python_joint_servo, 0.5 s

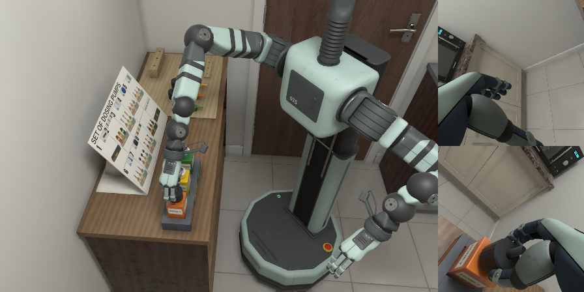R joints 115 16 44 86 21 -6 -52, 593 -40 154, 0 0 -100, 76 65 0, 39, tips 12 13 105, 20 64 105, 5 64 105, -8 34 51. L joints 128 113 77 133 80 7 -73, 341 419 192, 1 1 -100, -100 5 -1, 81, tips 13 10 103, 18 -89 104, 3 -89 105, -11 -90 102. Torso joints 776. Base. Camera 849 584 1067, -38 -57 -73, -83 56 0
right.servo_j([2.008, 0.276, 0.775, 1.495, 0.369, -0.098, -0.911])
right.gripper.move(0.039)
right.move_thumb(0.012, 0.013, 0.105)
right.move_index(0.020, 0.064, 0.105)
right.move_middle(0.005, 0.064, 0.105)
right.move_ring(-0.008, 0.034, 0.051)
left.servo_j([2.233, 1.964, 1.339, 2.316, 1.397, 0.131, -1.279])
left.gripper.move(0.081)
left.move_thumb(0.013, 0.010, 0.103)
left.move_index(0.018, -0.089, 0.104)
left.move_middle(0.003, -0.089, 0.105)
left.move_ring(-0.011, -0.090, 0.102)
torso.move(0.776)
base.move(0.000, 0.000, 0.000)

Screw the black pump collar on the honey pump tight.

right.servo_j([1.965, -0.022, 0.924, 1.371, 1.076, 0.131, 0.118])
right.gripper.move(0.025)
right.move_thumb(0.014, 0.016, 0.105)
right.move_middle(0.005, 0.062, 0.105)
right.move_ring(-0.009, 0.035, 0.050)
left.servo_j([2.232, 1.965, 1.336, 2.317, 1.394, 0.134, -1.280])
torso.move(0.777)
